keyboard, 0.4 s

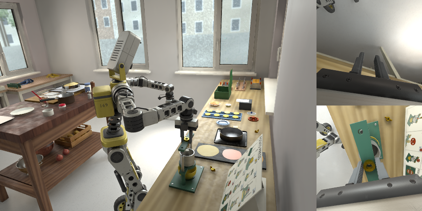R 113 571 998, 0 100 0, 91 1 -41, 32. L 59 680 1663, 0 100 0, 27 0 96, 28. Base. Camera 807, -2 35 94, 100 6 0

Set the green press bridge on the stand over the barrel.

R> a1 f18 x32
